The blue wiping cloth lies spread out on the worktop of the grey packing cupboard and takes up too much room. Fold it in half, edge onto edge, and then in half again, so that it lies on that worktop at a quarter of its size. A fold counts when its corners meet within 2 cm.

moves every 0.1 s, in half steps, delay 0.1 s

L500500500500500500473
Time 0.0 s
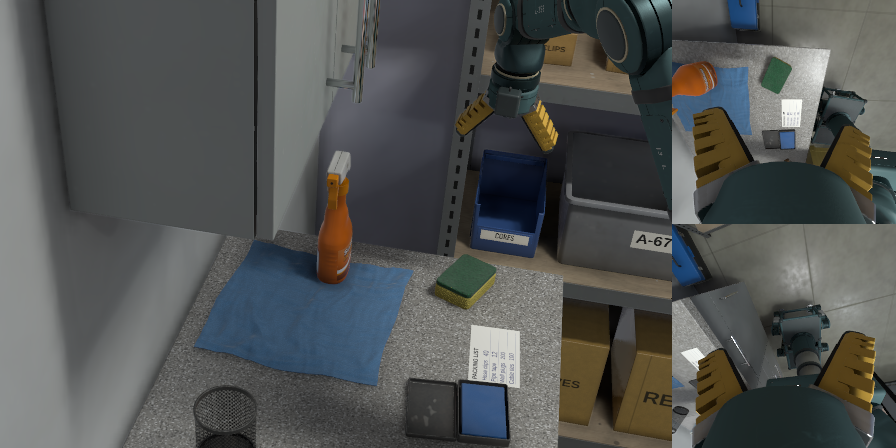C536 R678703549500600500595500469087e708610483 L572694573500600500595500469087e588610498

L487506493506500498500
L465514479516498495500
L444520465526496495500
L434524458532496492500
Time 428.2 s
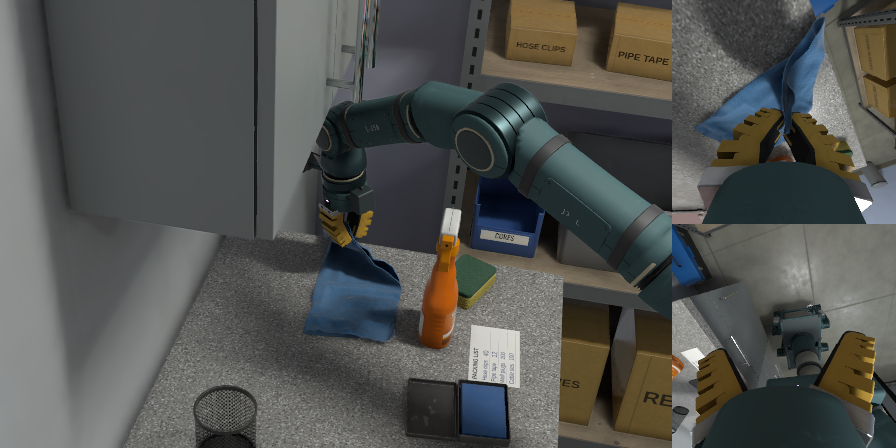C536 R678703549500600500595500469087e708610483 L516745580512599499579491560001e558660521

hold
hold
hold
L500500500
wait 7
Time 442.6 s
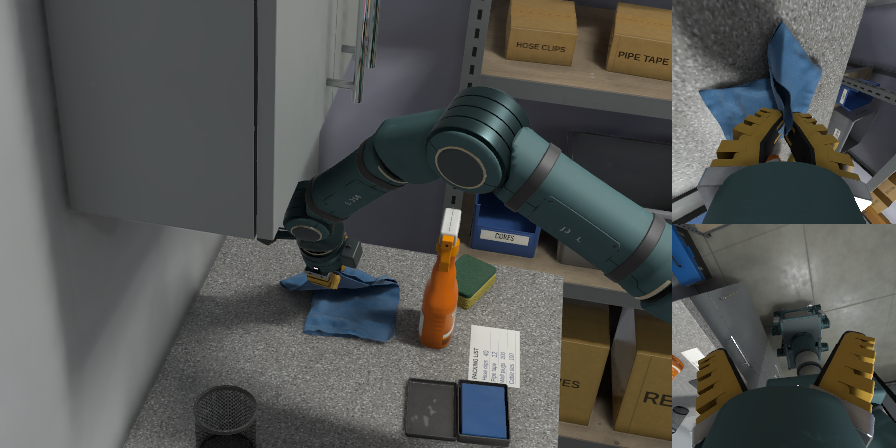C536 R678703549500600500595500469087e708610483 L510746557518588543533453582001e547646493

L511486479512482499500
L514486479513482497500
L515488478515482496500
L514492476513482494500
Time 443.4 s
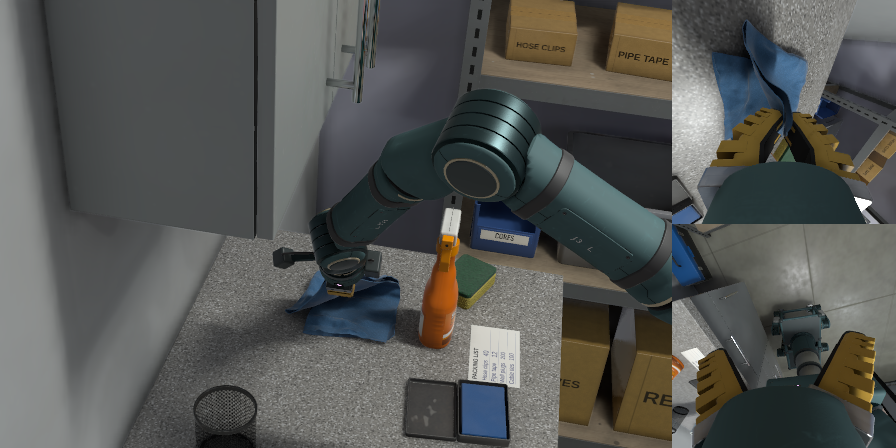C536 R678703549500600500595500469087e708610483 L515742549509579560512439578001e546639477

hold
hold
hold
hold
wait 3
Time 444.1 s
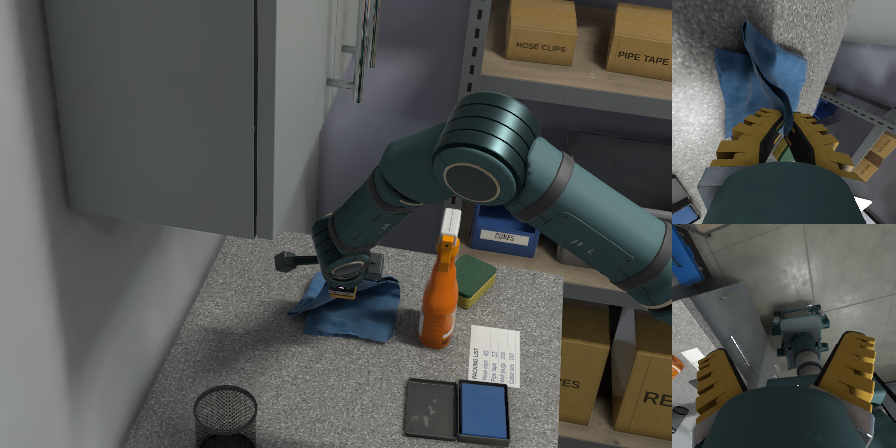C536 R678703549500600500595500469087e708610483 L515742548509579561511438578001e546639476

hold
hold
hold
hold
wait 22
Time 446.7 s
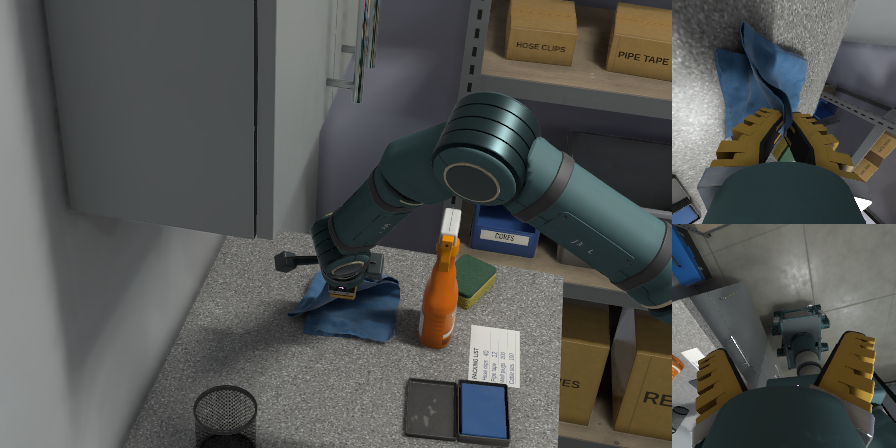C536 R678703549500600500595500469087e708610483 L515742548509579561511438578001e546639476

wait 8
L503504490504498499500
L505506481512498499500
L509508473514498499500
L512506473514496499500
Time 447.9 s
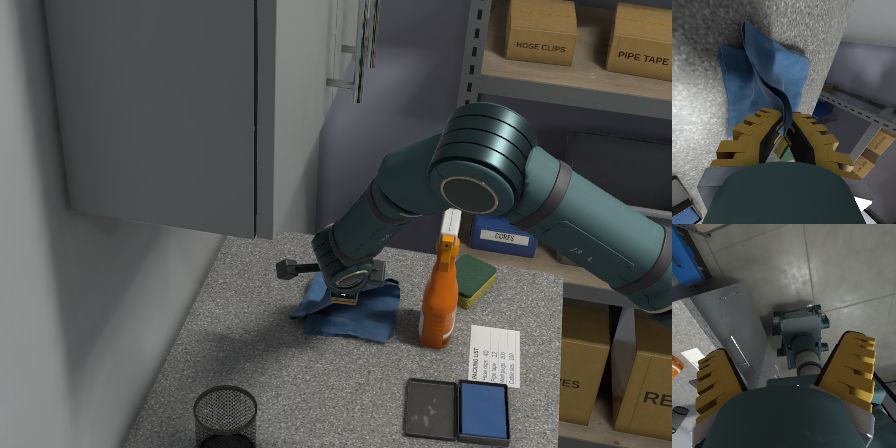C536 R678703549500600500595500469087e708610483 L516743546509576565510434575001e545640473

L516508475512494499500
L517510476509490498500
L517510479507488499500
L516508482504490499500
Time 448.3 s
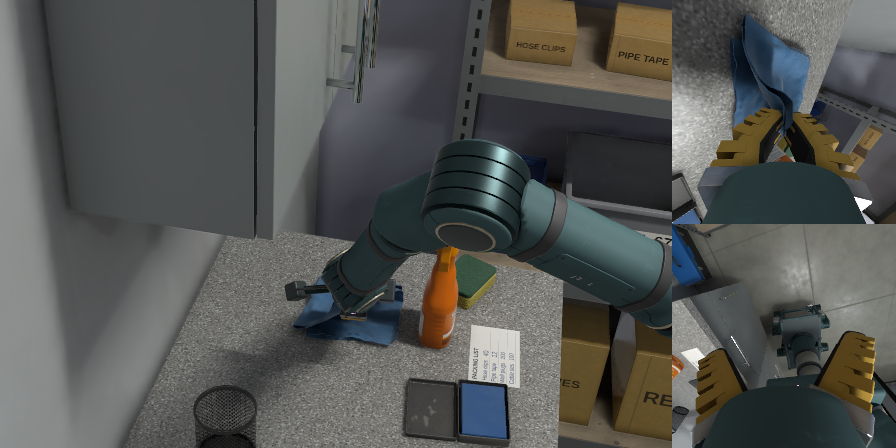C536 R678703549500600500595500469087e708610483 L519745541506570571505429570001e542644461

L508504488503494500500
hold
L500500500
hold
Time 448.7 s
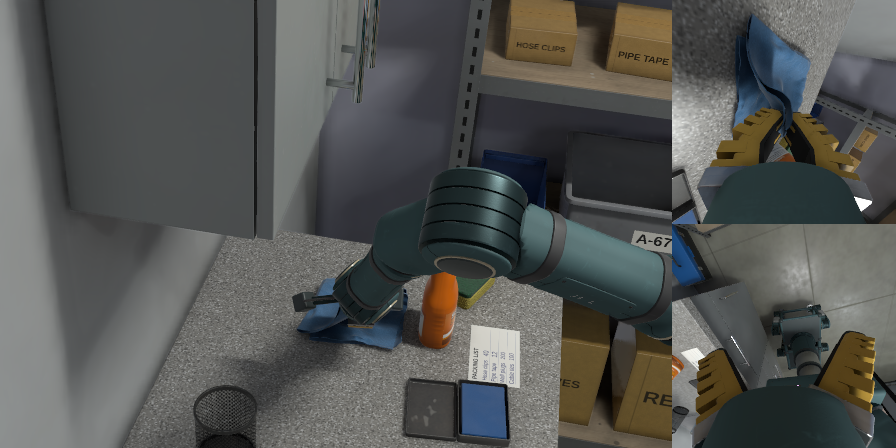C536 R678703549500600500595500469087e708610483 L521746539503569572502428569001e541647453

hold
hold
hold
hold
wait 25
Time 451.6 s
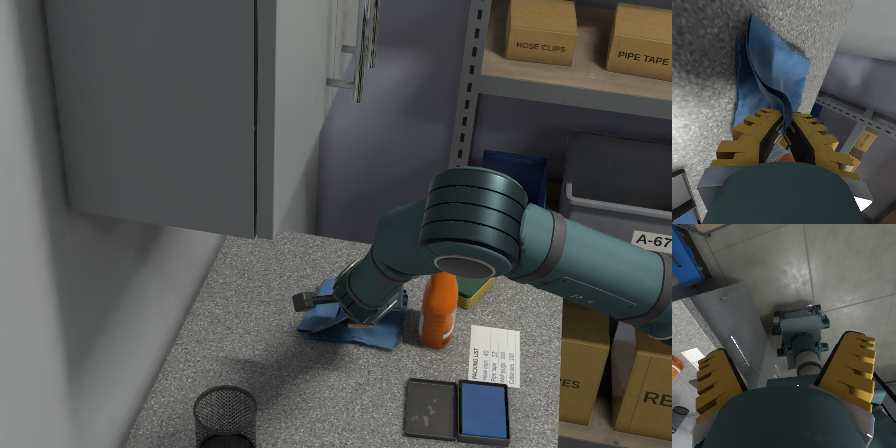C536 R678703549500600500595500469087e708610483 L521745539503569572503428569001e541647453

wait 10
L502494503504506499500
L505486506510514500500
L503482508514518499500
L503484508513518497500
L503484508509512498500e502492516
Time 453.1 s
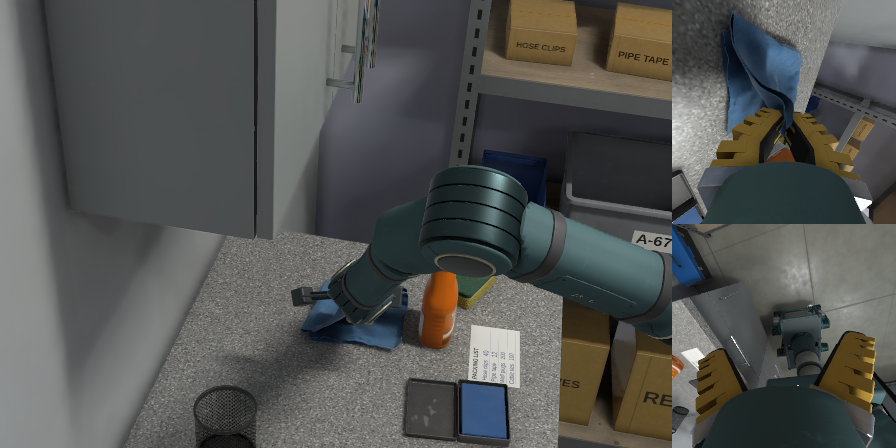C536 R678703549500600500595500469087e708610483 L521743540509565576507424564001e541647454

L505484509504506499500
L503488508
hold
hold
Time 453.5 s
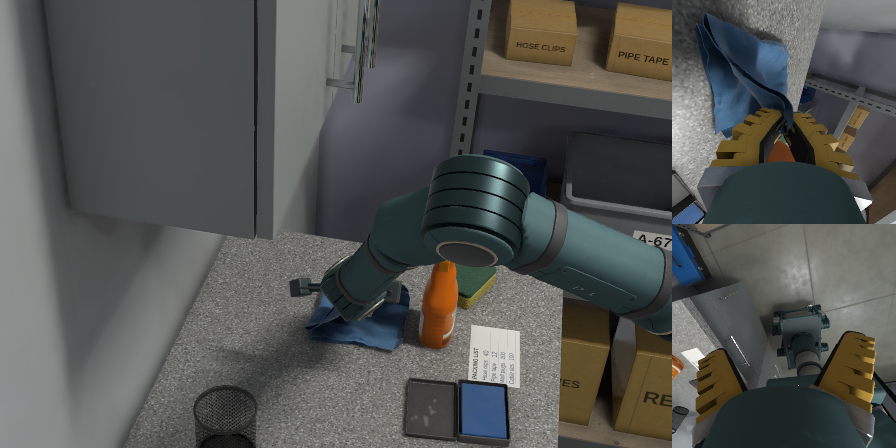C536 R678703549500600500595500469087e708610483 L522740541514561578510421561001e541645456

hold
hold
hold
hold
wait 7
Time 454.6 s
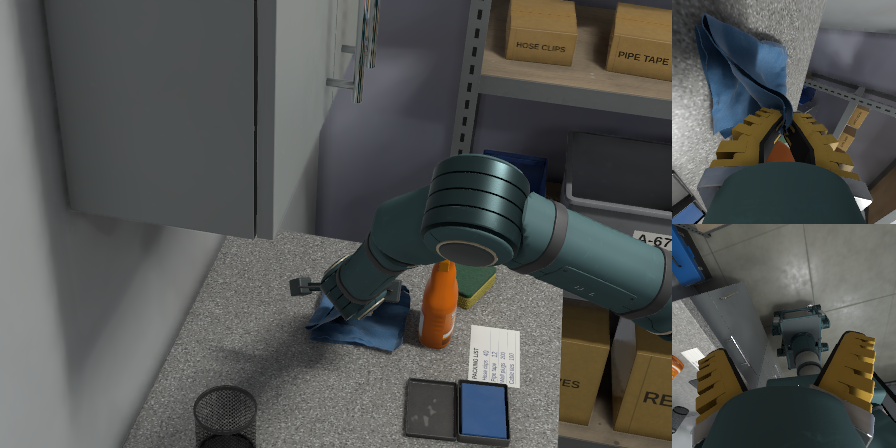C536 R678703549500600500595500469087e708610483 L522740541514561578510421561001e541645456

hold
hold
hold
hold
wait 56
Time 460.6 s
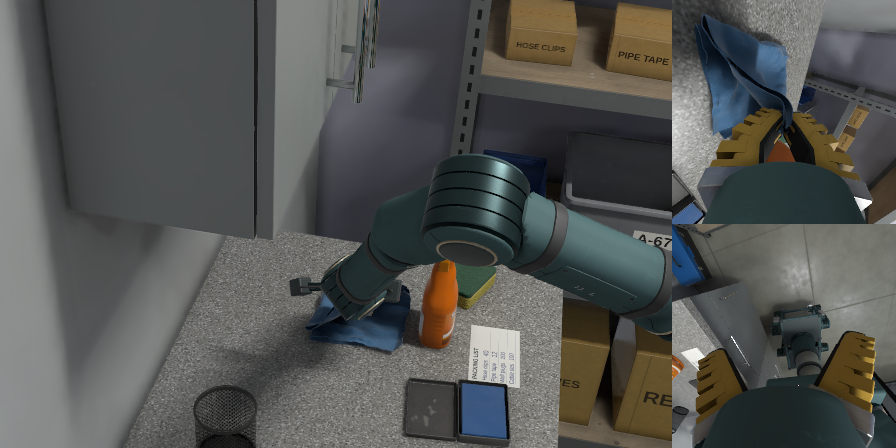C536 R678703549500600500595500469087e708610483 L522740541514561578510421561001e541645456

L505504496502498499500
L509508493502494499500e499504488
L511512489503490498500e498508484
L514512489503488498500e497510480
L514512489503486498500e497512477
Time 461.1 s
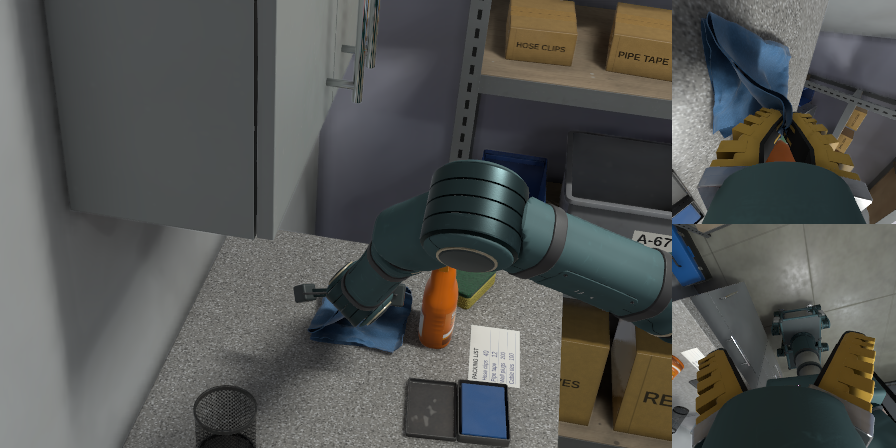C536 R678703549500600500595500469087e708610483 L524741540512560579507420560001e541646454

L514510492503488498500e499508483
L508508494502492499500e498506491
hold
L500500500
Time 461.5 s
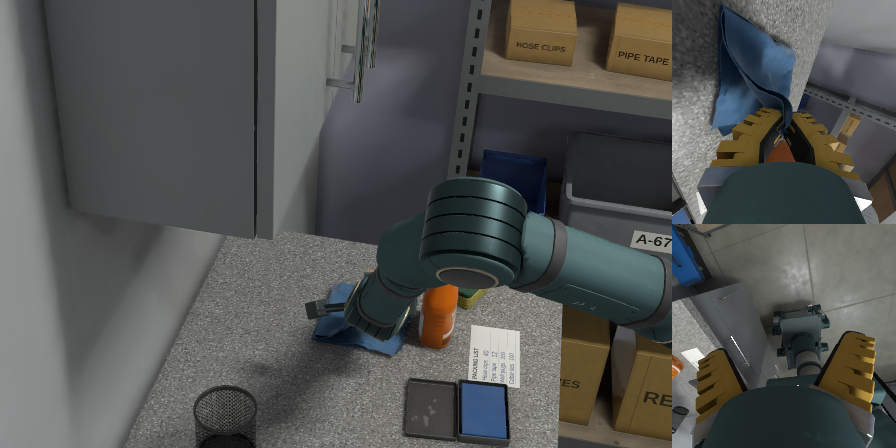C536 R678703549500600500595500469087e708610483 L526744538506559581501419559001e541648450

hold
hold
hold
hold
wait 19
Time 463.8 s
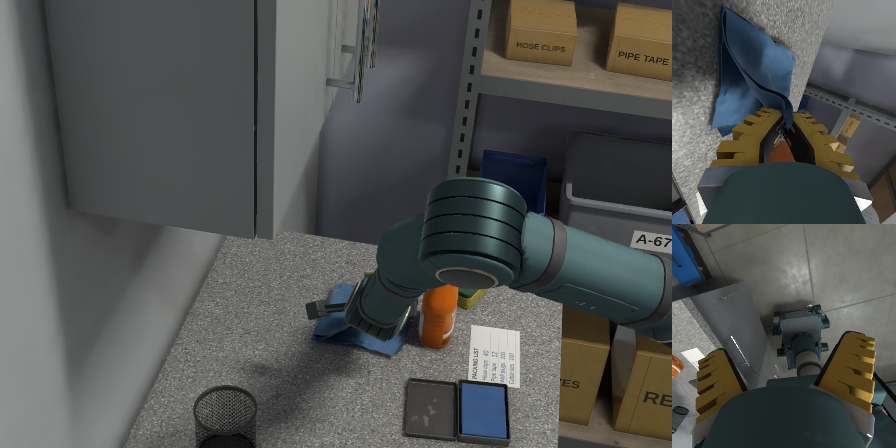C536 R678703549500600500595500469087e708610483 L526744538506559581501419559001e541648450

hold
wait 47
L505506496499496498500e501500502
L508510491499494498500
L510514490498494497500e499502498
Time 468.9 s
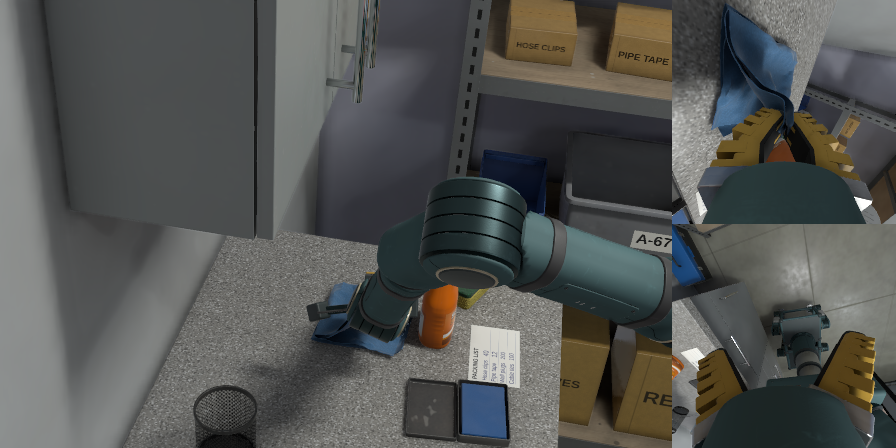C536 R678703549500600500595500469087e708610483 L527745538505559581500419559001e541648450

L509514488499492498500e498500501
L509516493497490500500e498502501
L510518490496488498500e500504500
L509516493495488497500e501498507
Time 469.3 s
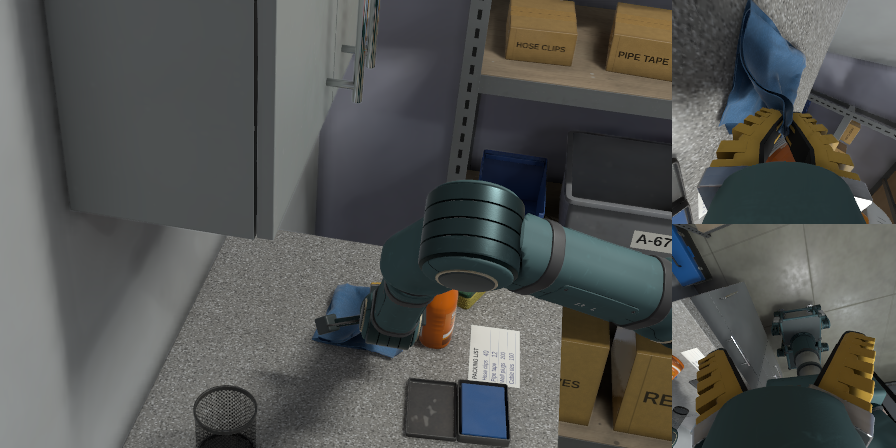C536 R678703549500600500595500469087e708610483 L529748536500560580495420560001e540649450

L509516493495486497500
L508516494494486499500
L508514494494488499500
L503508495496492501500
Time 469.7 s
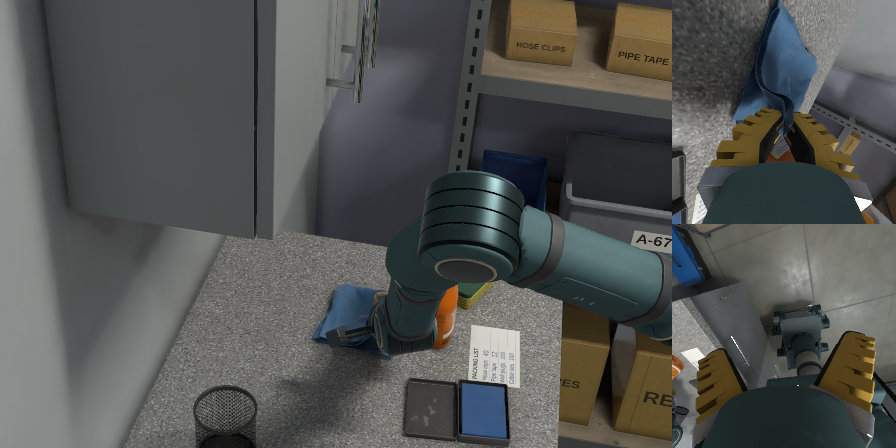C536 R678703549500600500595500469087e708610483 L531751534494563577488423562001e540648453

hold
hold
hold
hold
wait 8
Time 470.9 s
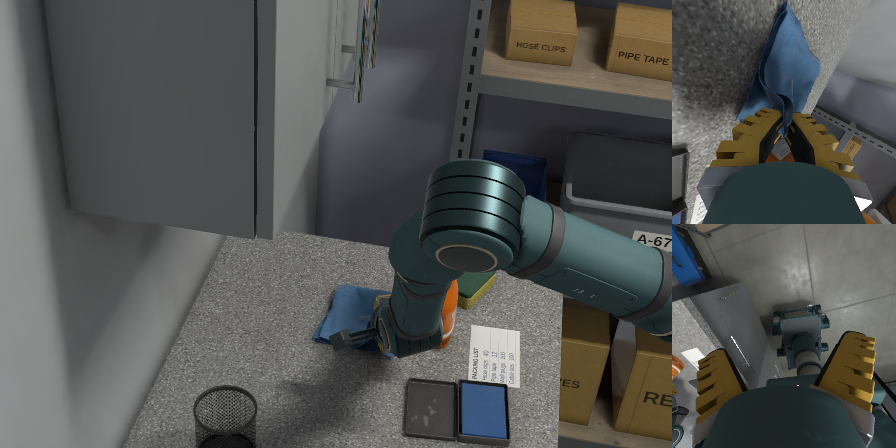C536 R678703549500600500595500469087e708610483 L531752534492564576487424563001e541646456

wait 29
L500498500502502499500
L498492504504508499500e499500493
L493484508506514501500e500500487
L489476511507518502500e503494495
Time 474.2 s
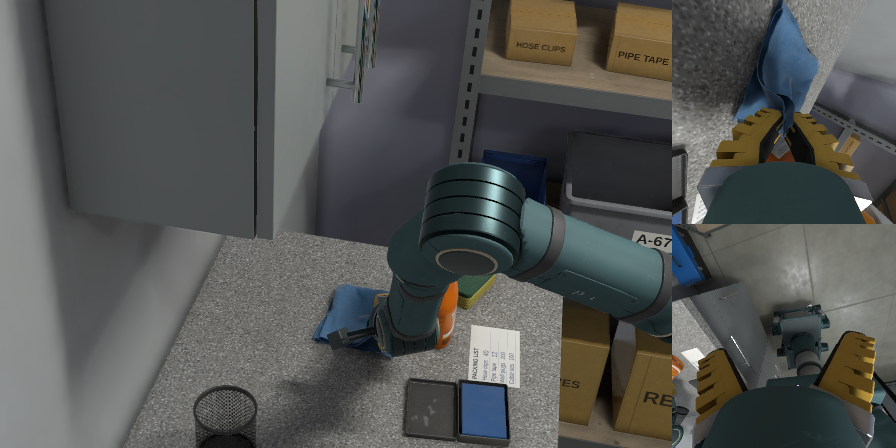C536 R678703549500600500595500469087e708610483 L531750534495563578489422562001e541647455

L486474511507520502500e506486511
L484474512504518502500e510474533
L483476514501514502500e514470543
L481478515500514503500e513474546
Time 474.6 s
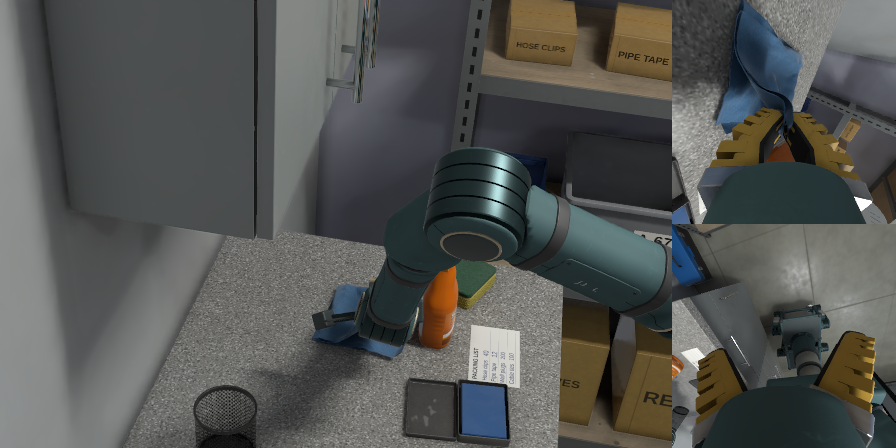C536 R678703549500600500595500469087e708610483 L527745537504560580498420560001e542644457

L480478513500514503500e513478546
L480482513500510500500e510484538
L483488511500508500500e507492528
L491494507
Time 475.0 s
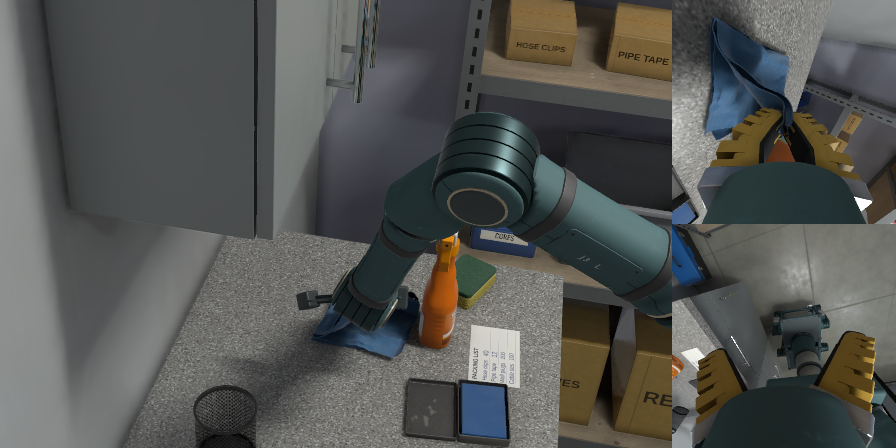C536 R678703549500600500595500469087e708610483 L523741539510560579503420560001e545639466

hold
hold
hold
hold
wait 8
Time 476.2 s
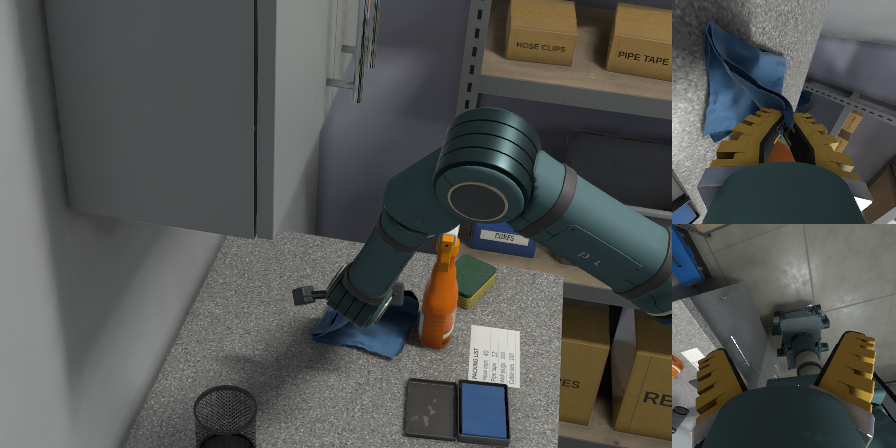C536 R678703549500600500595500469087e708610483 L523741540511560579505420560001e545639468

hold
hold
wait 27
L502506496500498500500
L502514493500494500500e497506502
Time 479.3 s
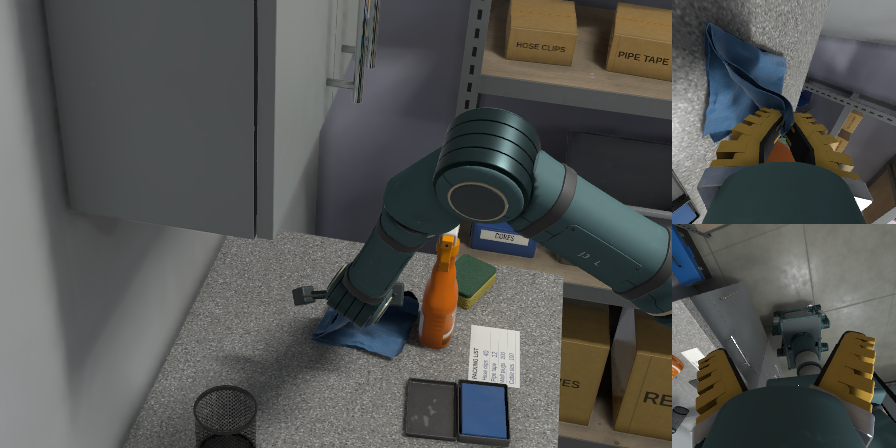C536 R678703549500600500595500469087e708610483 L523741540511560579505420560001e545639468

L504520492500492500500e497508505
L505522491500492500500e495508504
L508522491500490500500e495506504
L508520491497488500500e497504505
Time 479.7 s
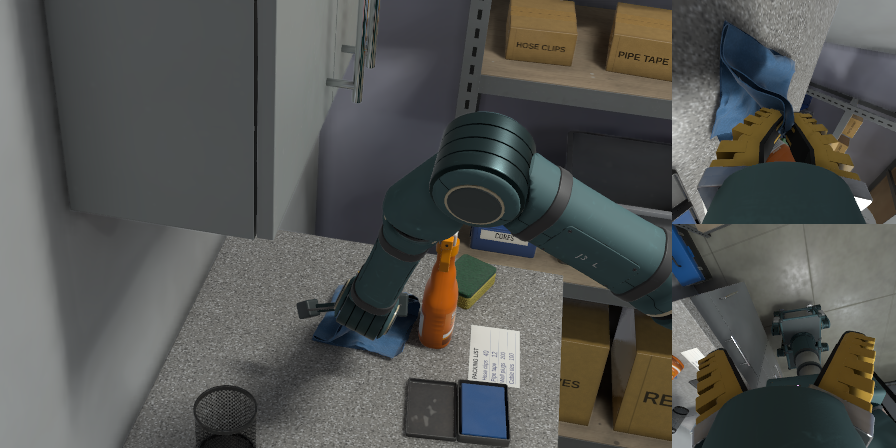C536 R678703549500600500595500469087e708610483 L524745538507560580501420560001e544640468

L509520493496486501500e501502507
L511520491493484501500e502500509
L511518491494486499500e501500507
L509514493494488499500e500500503
